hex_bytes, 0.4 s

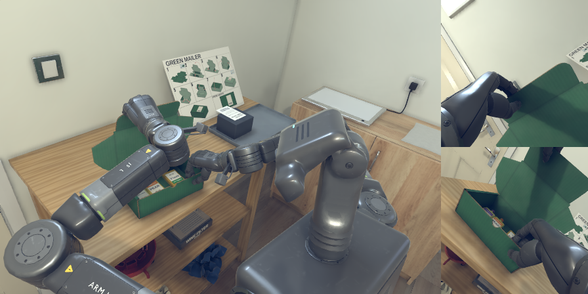R -32 607 697, -30 94 17, -82 -34 46, 0, tips 15 37 123, 22 53 126, 3 47 124, -10 43 56, -22 42 51. L -191 404 716, -48 60 64, 36 80 -48, 0, tips 16 -41 123, 24 -55 125, 8 -53 125, -10 -43 56, -22 -42 51. Base. Camera 1531, 5 56 82, 100 -9 0

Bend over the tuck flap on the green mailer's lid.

7FE803804800800800FFF8008008008008008008008008008008008008008008007FF926886A007F87F6FFF7F781F8097FA81D7F97FE82B7E7800800800800800800800800800
